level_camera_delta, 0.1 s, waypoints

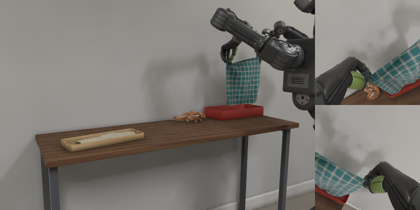R 648 3 1891, -6 99 13, -46 -14 88, 0, tips 15 41 125, 22 51 126, 4 49 126, -13 47 122, -27 49 109. L 427 17 1771, -7 99 13, 46 15 -87, 0, tips 15 -45 122, 21 -57 125, 4 -56 125, -12 -51 121, -28 -53 110. Base. Camera 376, 0 16 99, 100 0 0

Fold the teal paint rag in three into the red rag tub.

R492508516497501499500t503525489i498483493m501493497r500500500l500500500 L490510516498500498500t502485494i499512495m501505498r500499500l500500500 B500500500
